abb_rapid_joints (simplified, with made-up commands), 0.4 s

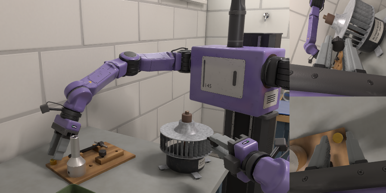R joints 93 20 69 50 75 61 14, 753 -188 42, 47 3 -88, 6 -100 0, 33. L joints 93 66 62 86 153 104 134, 459 227 139, -25 -97 0, -21 5 -98, 23. Torso joints 634. Camera 1036 624 440, -61 -75 -24, -77 63 0
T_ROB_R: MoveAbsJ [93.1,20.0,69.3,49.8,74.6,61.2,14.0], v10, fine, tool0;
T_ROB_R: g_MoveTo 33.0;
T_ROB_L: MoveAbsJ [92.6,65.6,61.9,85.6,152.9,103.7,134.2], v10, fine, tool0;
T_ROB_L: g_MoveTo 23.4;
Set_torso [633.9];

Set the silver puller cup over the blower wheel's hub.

T_ROB_R: MoveAbsJ [91.2,18.0,69.8,45.9,75.3,60.2,12.6], v40, fine, tool0;
T_ROB_L: MoveAbsJ [92.6,65.6,61.9,85.6,153.0,103.7,134.1], v10, fine, tool0;
T_ROB_L: g_MoveTo 0.1;
